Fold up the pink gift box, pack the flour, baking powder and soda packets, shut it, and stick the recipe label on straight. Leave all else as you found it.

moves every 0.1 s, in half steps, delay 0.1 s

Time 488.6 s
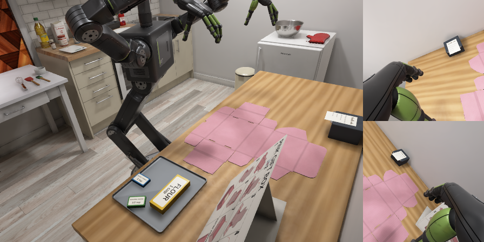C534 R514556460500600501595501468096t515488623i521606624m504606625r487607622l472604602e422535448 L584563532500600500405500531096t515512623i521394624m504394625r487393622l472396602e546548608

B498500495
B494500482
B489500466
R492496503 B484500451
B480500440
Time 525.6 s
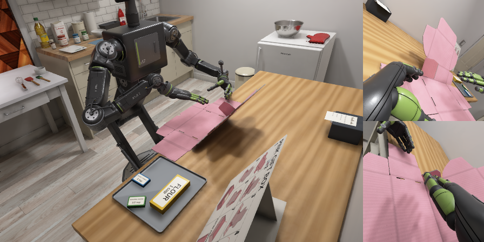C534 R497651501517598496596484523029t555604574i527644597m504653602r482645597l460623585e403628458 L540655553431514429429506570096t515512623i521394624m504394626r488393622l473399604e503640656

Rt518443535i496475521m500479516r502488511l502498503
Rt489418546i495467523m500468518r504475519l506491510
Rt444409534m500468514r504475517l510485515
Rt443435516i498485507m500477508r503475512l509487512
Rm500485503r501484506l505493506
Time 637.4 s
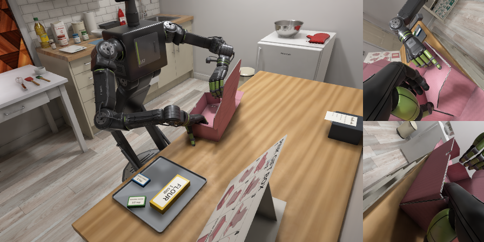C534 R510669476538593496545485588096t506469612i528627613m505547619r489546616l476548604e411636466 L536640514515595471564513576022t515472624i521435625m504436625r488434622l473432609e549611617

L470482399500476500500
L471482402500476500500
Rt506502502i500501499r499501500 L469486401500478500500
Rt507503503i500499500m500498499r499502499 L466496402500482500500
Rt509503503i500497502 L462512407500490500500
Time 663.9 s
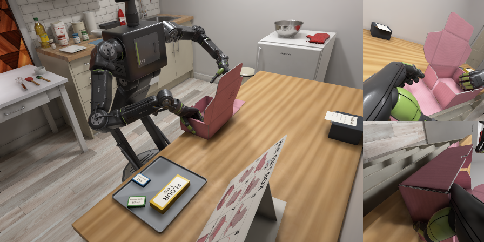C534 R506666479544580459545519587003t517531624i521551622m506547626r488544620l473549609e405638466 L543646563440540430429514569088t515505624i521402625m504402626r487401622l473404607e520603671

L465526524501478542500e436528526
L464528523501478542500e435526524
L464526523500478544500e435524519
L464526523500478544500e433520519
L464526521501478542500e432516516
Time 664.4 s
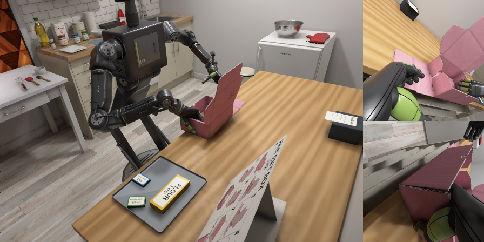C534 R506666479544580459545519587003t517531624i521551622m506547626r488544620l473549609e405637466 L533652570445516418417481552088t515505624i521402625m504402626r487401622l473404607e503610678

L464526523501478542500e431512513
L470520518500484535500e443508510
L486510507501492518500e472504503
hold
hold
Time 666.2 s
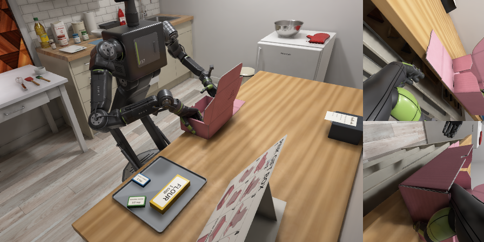C534 R506666479544580459545519587003t517531624i521551622m506547626r488544620l473549609e405637466 L533672573457503410417458538088t515505624i521402625m504402626r487401622l473404607e482629672

L536488472
L518462484501502494500
L501434494501508487500
L493422490501512483500
L493422482498516475500
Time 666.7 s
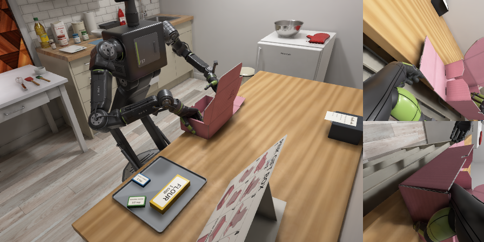C534 R506666479544580459545519587003t517531624i521551622m506547626r488544620l473549609e405637466 L537662569454506411417463541088t515505624i521401625m504402626r487401622l473404607e490627673

L488430473495516467500e513486506
L482438466491512461500e502504496
L479454463488508458500
L480470461488504458500i501500501
L480484461488500458500
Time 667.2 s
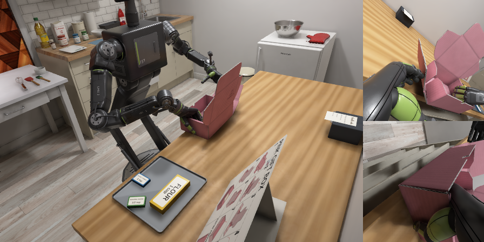C534 R506666479545580460545519587003t517531624i521551622m506547626r488544620l473549609e405637466 L533646562449517416414495551088t515505624i521402625m504402626r487401622l473404607e492625674

L481490459486500457500
L483494460486500457500
L484496458487500455500
L485500459487500455500
L488504458488500458500i500499499e467550442
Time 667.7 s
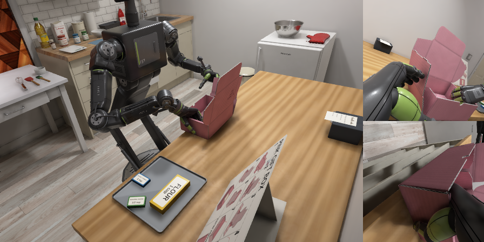C534 R506666479545580459545519587003t517531624i521551622m506547626r488544620l473549609e405637466 L528644552458526413421537549088t515505624i521402626m504402626r487401622l473404607e481640663

L488508458488500458500e472546440
L490508458488498458500e471542437
L488510462489492460500
L485508465491482466500
L481508470495470476500e427510462
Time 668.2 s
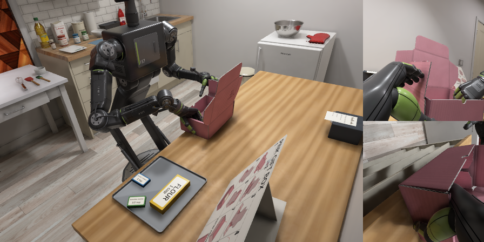C534 R506666479544580459545519587003t517531624i521551622m506547626r488544620l473549609e405637466 L525647542473529408440569540088t515505624i521401625m504402626r487401622l473404607e471652646

L481506474497464488500e428498479
L500502476498476495500e475500491
L525502474i500501500e528506495
L540502469e552512492
L537502470e545512487
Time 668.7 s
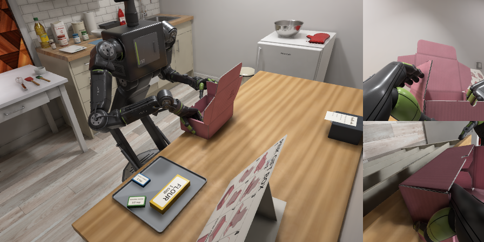C534 R506666479544580459545519587003t517531624i521551622m506547626r488544620l473549609e405637466 L526647535495528404440576526088t515505624i521401625m504402626r487401622l473404607e462654639

L521502481i500501501e526508492
Le507502499
hold
hold
Lt498497501
Li501500500e485504485
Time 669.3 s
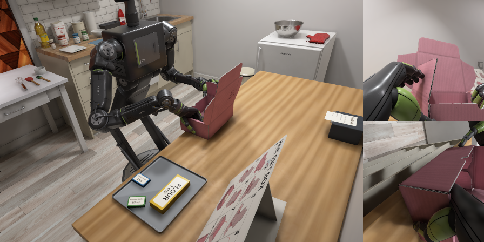C534 R506666479544580459545519587003t517531624i521551622m506547626r488544620l473549609e405637466 L529647532494528404440576526090t516507624i521402626m504402626r487401622l473404607e468656638

Le475508474
L499498488503508497500t498496501
L492490479510524491500
L488488473520530485500i500501500
L486492472530520481500
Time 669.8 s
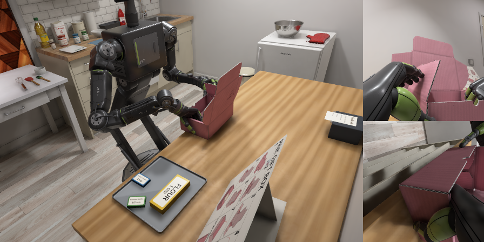C534 R506666479545580459545519587003t517531624i521551623m506547626r488544620l473549609e405638466 L528646530485534407447576536089t515506625i521401626m504402626r487401622l473404606e472656637

L486494472535512480500e626452556
L486496477535512480500i501501500e626446542
L490498478536514483500t499496501e583470506
L493502477539512486500t499496500
L497504477542508488500m501500500l499497499
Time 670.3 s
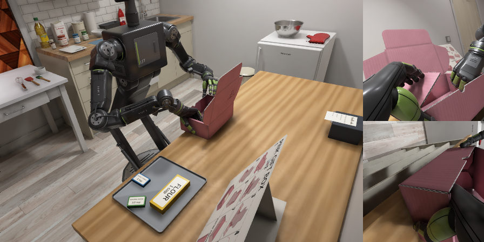C534 R506666479544580459545519587003t517531624i521551622m506547626r488544620l473549609e405637466 L524646525482564425466567566088t514505625i521402625m504401625r487401622l473404606e501647647

L498506479543506491500t500497500
L498508479544504489500
L497510481543502486500t500498500i499499500
L498512484543500482500m500501500
L498514486540498478500
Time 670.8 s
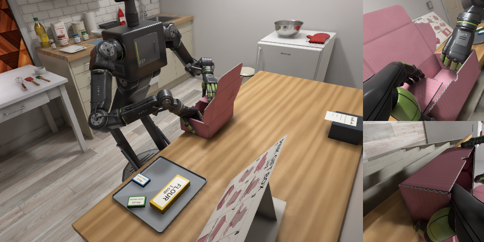C534 R506666479544580459546519587003t517531624i521551622m506547626r488544620l473549609e405637466 L523649522489589456475540588088t515504624i521401625m504401625r487401622l472401605e510649632

L499514488536496479500m500501500
L501508494521498487500
L502502496t498499501
Lm499501500
hold
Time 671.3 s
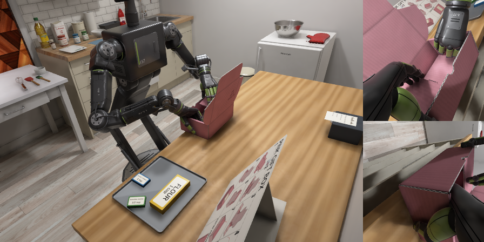C534 R506666479544580459546520587003t517531624i521551622m506547626r488544620l473549609e405637467 L523652521501597475477524594088t516504625i521401625m505401625r487401622l472401605e516649621

L501504498t498500500i500505500m499506500r500505500l500503502
L502512501510502498500t499501499
L502520505520504494500i500505500r500505500l500504502
L499522506524504491500t500501500i500505500m500506501r500505500l500505502
L500520511523504493500t500501500i500505500m500506500r500505500l500505502
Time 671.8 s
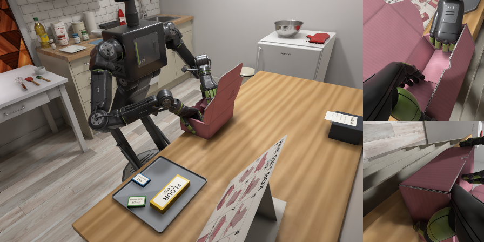C534 R506666479544580459546520587003t517531624i521551622m506547626r488544620l473549609e405637467 L523654522504599484479517596084t515505624i521407625m504405625r488405621l473406607e518648619

L501518522522514499500i500505500
L504514535520528504500i500505500m500505500r500506500l500504501
L507510538514538508500i500505500m500505500l500504500
L511504535508544508500i500505500m500505500r500501500l500504500
L513500521502546501500i500505500m500505500l500499500
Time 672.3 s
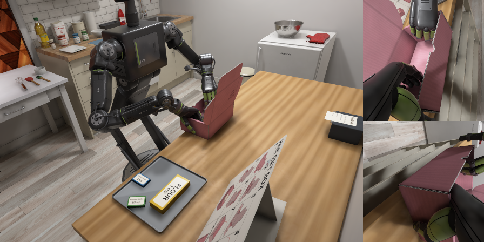C534 R506666479544580459546519587003t517531624i521551622m506547626r488544620l473549609e405637467 L524658530502600499503501600077t515506624i521415625m504413625r488409621l473412609e524643621

L515498505495544491500i500505500m501500500
L516498488488544484500i500505500e511492500
L519498476482542477500i500505500
L524500471479540473500t500494501i500502500m499501500r500502500l500499500
L526500470478538471500t500491502i500503500m499502500
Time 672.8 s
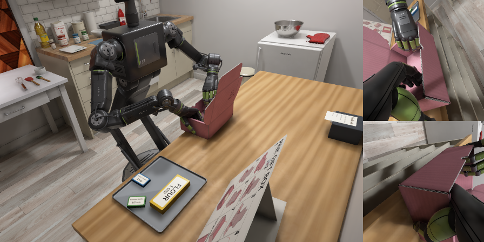C534 R506666479544580459545519587003t517531624i521551622m506547626r488544620l473549609e405638466 L528657528513598487543506590073t515506624i521421625m505414625r488408621l473410609e529639624

L528504471481532470500t500491501m500503500
L531508474482524470500m500502500r500502500
L530510481482514477500i500503500
L530512487484506482500t500498500i500504500m500502500
L526512490486502487500r500502500
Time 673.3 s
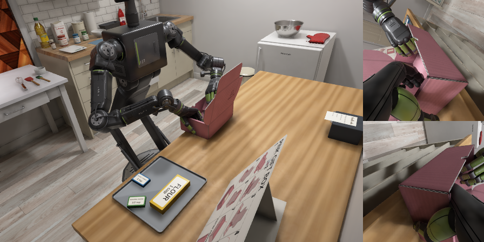C534 R506666479544580459545519587003t517531624i521551622m506547626r488544620l473549609e405638466 L536659521531588465564507576062t515496626i521421626m504416625r488411621l473410609e530638625

L521512492489502491500t500498500i500505500m500502500
L515514496493500495500m500502500
L511514500t500498500r500502500
L508512501t500497500i500505499m500502500
L508512501t500496500i500505499m500503500
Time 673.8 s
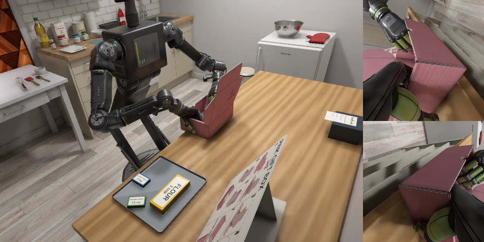C534 R506666479544580459545519587003t517531624i521551622m506547626r488544620l473549609e405638466 L540662520536584459565509575057t515493626i521424626m504419625r488413621l473410609e528639628

L506512501t500495499i500506499r500502500
L504510500t500494499i500506499m500503499
L503506499t500492499i500508499m500504499r500502500l499500500
L501506498t500490499i500510499m500507499r500502500
Lt501490499i500512499m500508500
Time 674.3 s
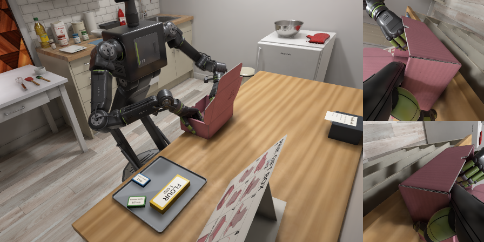C534 R506666480544580459545519587003t517531624i521551622m506547626r488544620l473549609e405638466 L541664521536584459565509575043t515484625i521429625m504424624r488415621l473411609e527639628

Lt501489498i500514498m500508499r500502500
L504504500501500498500t501490498i500515498m500508500r500502500
Lt500490498i500517497m500507500r500503500
Lt500491498i499518496m500507499
Lt500490498i499519496m500506499r500503500
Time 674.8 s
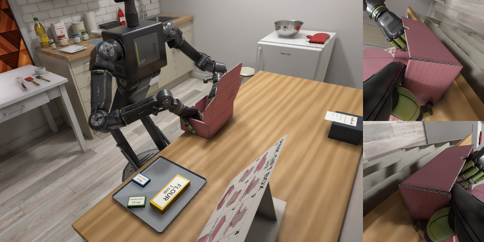C534 R506666480544580459545519587003t517531624i521551623m506547626r488544620l473549609e405638466 L540663520536583458565510575023t516472623i521434626m504435625r488419621l473412610e527639628

L507504503t500489497i499519495r500503500
Lt501488496
L509504504t501486496i499519494m500505498r500503500
Li499520494r500503500
Lt501485495i499521493m500506498r500503500
Lt501484495r500503500
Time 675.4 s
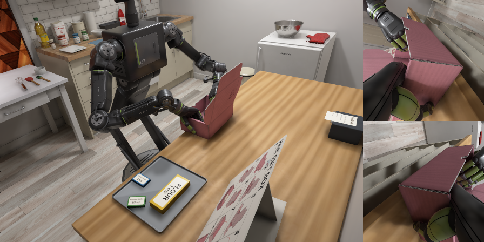C534 R506666480544580459545519587003t517531624i521551623m506547626r488544620l473549609e405638466 L540663520536583458566510575021t516471623i521434627m504436625r488424621l472412610e527639628

Lt501483494i500522492r500503500
Lt501482494m501507497r500503500
Lt502481493i499523492r500503500l500499500
Lt501480493r500503500
L507504503503500499500t501479492i498523491m500507497r500504500
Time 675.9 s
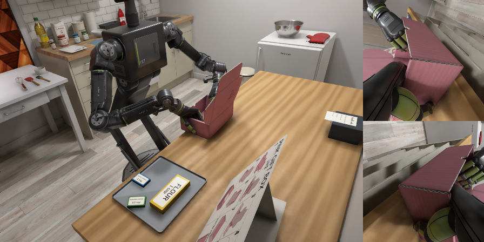C534 R506666480544580459545519587003t517531624i521551623m506547626r488544620l473549609e405638467 L541663521536583458565510575020t517471623i521435626m504437625r488428621l472411609e527639628

hold
Li499523491r500504499
hold
Lt502477491i500523492m500509498r500503500l500501500
hold
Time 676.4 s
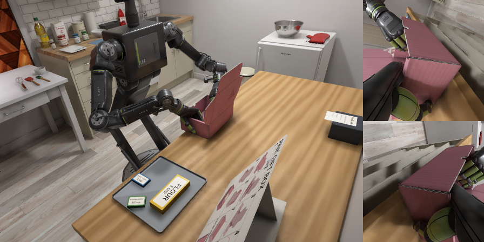C534 R506666480544580459545519587003t517531624i521551623m506547626r488544620l473549609e405638467 L541664521536584458566509575012t515468622i519441625m504440623r488433620l472411609e527639629

Lr500502500
Lt502476490i497518493m501507498r500503500l500501500
Lt502477491i497516495m501505499
Lt503477491i498517494m501506499l500501500
L500500496t503481494i501516495r500502500l500501500
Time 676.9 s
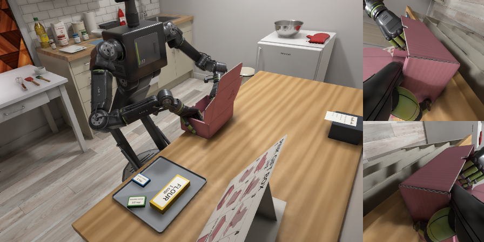C534 R506666480544580459545519587003t517531624i521551623m506547626r488544620l473549609e405638467 L542664521536584459565509575004t516465622i521447625m504446623r488437621l473413609e527639629

L501506498500500500500t501489497i498512496m500503499r500501500
L504514502500498500500t501491497i498510496
L504520502
L504526502t501493498i499509497m500502499
L504530500t502494499i499508497
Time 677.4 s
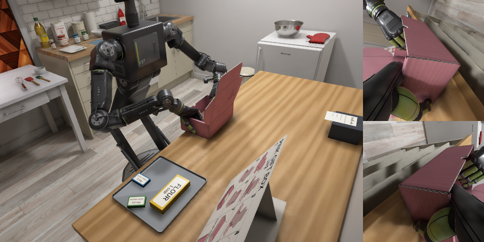C534 R506666480544580459546519587003t517531624i521551623m506547626r488544620l473549609e405638467 L542664521537583458565510576005t515466622i521447626m505446624r488438621l473414609e527639629

L504534500t501494499i499510497
L504536502t501495499m500501500
L505536502i499509497
hold
Lt502495499i500508497
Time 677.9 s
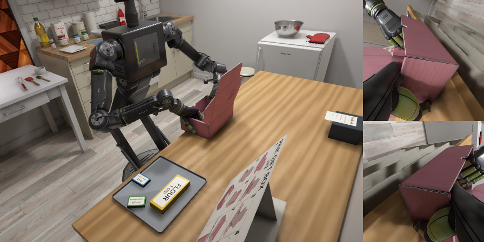C534 R506666480544580459546519587003t517531624i521551623m506547626r488544620l473549609e406638467 L541665521536584459564510576005t514467623i520448626m505446624r488438621l473414609e527639629

hold
hold
R496516498 L503520499501500498500t502487496i499512495m500503499r500501500
R498504499500500500500 L502506495500500500500t504476490i498518491m500506497r500502500l500501500
R506502496 L509504489t504474489i498519491m500507497
R514504489499500497500 L517504486t504472488i497520491m500507497r500502499
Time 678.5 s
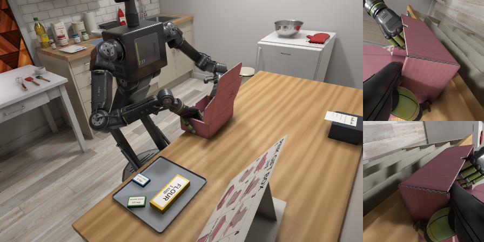C534 R506666480543580459546520587003t517531624i521551623m506548626r488544620l473549609e406638466 L542665521535585460564510576004t514467623i521449626m504447624r488439621l473415609e527639628

R523504482 L524502480r500502499l500501500
R529504478500500500500 L531504474499502497500
R530504476500502500500 L532504472r500501500
R529504478501502498500 L531504474498502499500
R522504484 L524504480
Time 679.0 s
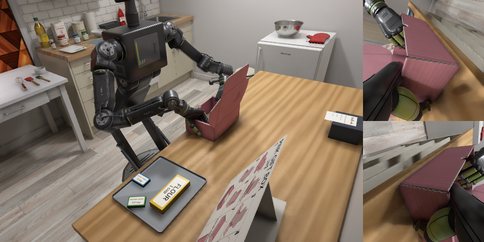C534 R513666474543580458547520586003t518531624i521551623m507548626r488544620l473549609e411637466 L549665515535584459565510576004t515467623i523449626m504447624r488442620l473416609e530639622

R514506489 L515504487
R507518494 L507504494501502498500
R503528497
R501530498 L501504498
hold
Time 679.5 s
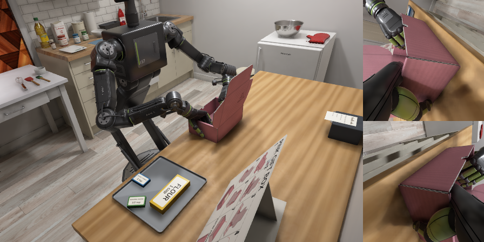C534 R515666472543579458548520586003t518531624i521551622m506547626r488544619l473549609e414637466 L552665513535584459565510575004t515467623i523449626m504447624r488442620l473416609e531638618

hold
L502502496500500500500t501486495i498510496m500504498
L499500497t499500500i500501500m500501500
L498496499t500502500i500498501m500498500r500498500l500498500
L497490503t500503500i500495501m500495500r500495500l500496500
L491474511t500509500i500487499m500486500r500490501l500490498
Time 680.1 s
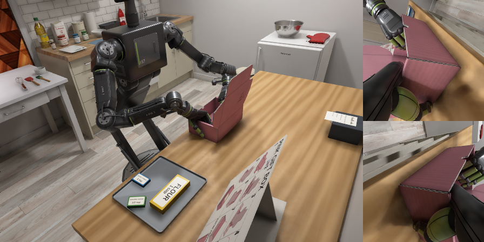C534 R516666473543580458547520586003t517531624i521551622m506547626r488544619l473549609e414636466 L551664513534584459565510575008t514470623i523447626m504446625r488441620l473415609e531638618

L485456520t501524500i501467497m500476500r500477501l500484494
L482434531t501532501i500462498m500472501r500469502l500488495
L482416540501500503500t501531500i498464500m500470502r500469502l499491496e512476532
L487410545499498506500i498475499m500472500r500478500l499495497
L493420545499494513500t500512498m500479499r500488499
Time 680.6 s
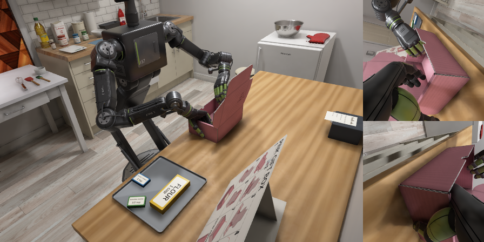C534 R516666473543580458547520586003t517531624i521551622m506547626r488544619l473549609e414636466 L547647521534584458565511575083t515504624i522402626m504410626r488404623l472398604e533634625

L506450540497488527500r500492499
L520482533494482539500
L527500527494480543500
L530502526494480543500
L530502526493480541500
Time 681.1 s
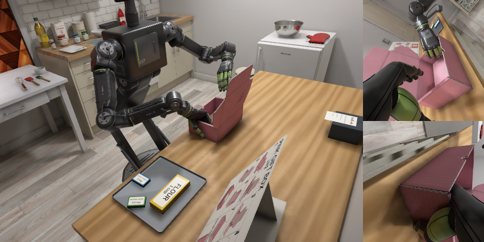C534 R516666473543580458547520586003t517531624i521551622m506547626r488544619l473549609e414636466 L549639532514590458548531582096t515512623i522394624m504394625r488393622l472398604e533630634

L528504525492478542500
L527504527494480543500
L527504527495480541500
L527504527495480541500
L527504527494480543500
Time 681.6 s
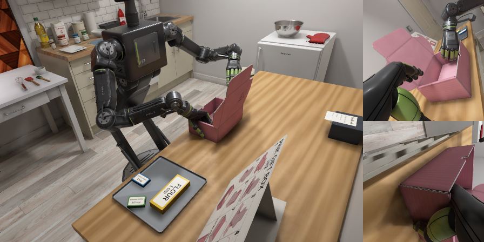C534 R516666473543580458547520586003t517531624i521551622m506547626r488544619l473549609e414636466 L555639540487587452515550586096t515512623i522394624m504394625r488393622l472398604e529631640

L527504527494480543500
L528506525495480541500
L525506526493480541500
L528504521493480541500
L543502497495480541500
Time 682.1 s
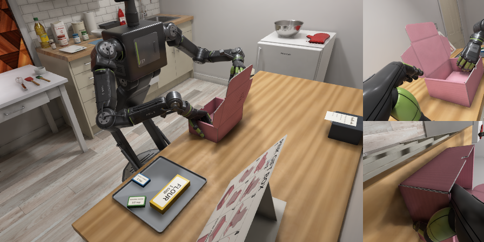C534 R516666473543580458547520586003t517531624i521551622m506547626r488544619l473549609e414636466 L561640548465573442478554581096t515512623i522394624m504394625r488393622l472398604e524633645

L558496468495480541500
L564494454495480541500
L564496454493480541500
L561496455493480541500
L561494455494480539500
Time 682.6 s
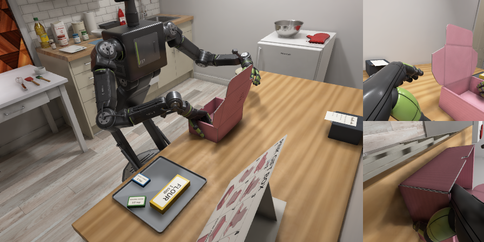C534 R516666473543580458547520586003t517531624i521551622m506547626r488544619l473549609e414636466 L576638539451553430444543571096t515512623i522394624m504394625r488393622l472398604e528635635

L564494454496478540500
L562496453496478540500
L561496455494480539500
L561494457494480539500
L560494454493478541500
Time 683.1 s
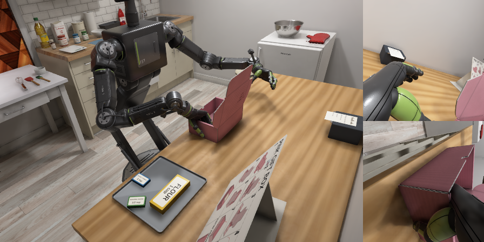C534 R516666473543580458547520586003t517531624i521551622m506547626r488544619l473549609e414636466 L592636527449529419420520557096t515512623i522394624m504394625r488393622l472398604e534634620

L552496446494480539500
L529498425497486527500
L499498408498492514500e506492446
L470500404
L456500417
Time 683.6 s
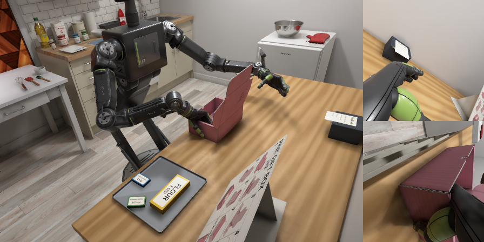C534 R516666473543580458547520586003t517531624i521551622m506547626r488544619l473549609e414636466 L599634508454513412411500546096t515512623i522394624m504394625r488393622l472398604e538631605

L468500449
L488500482
hold
hold
hold
